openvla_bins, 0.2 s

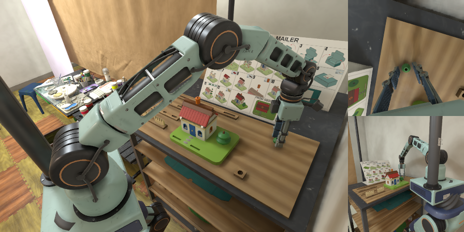R 403 84 749, 11 78 61, -19 62 -76, 44. Base. Camera 598, -11 -79 -61

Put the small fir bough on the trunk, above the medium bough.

128 128 128 128 128 128 7 128 128 128
